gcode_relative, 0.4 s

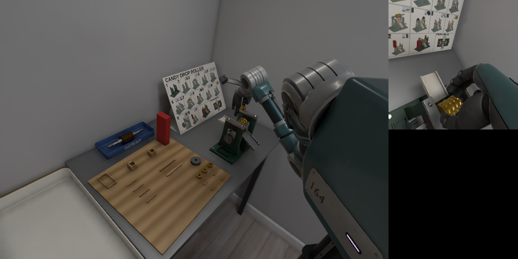R 6 -605 229, 0 -1 -100, -26 -96 1, 36, tips 15 22 125, 24 73 126, 7 73 126, -10 41 63, -22 40 58. Base. Camera 351 146 703, -18 -78 -60, -98 14 11

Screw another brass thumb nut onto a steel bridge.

G91 G1 X66.0 Y74.3 Z-12.9 A0.3 B-0.2 C30.5 S36.3
M100 (ring) 0.0 0.0 1.0
M100 (little) -0.1 -0.6 1.4
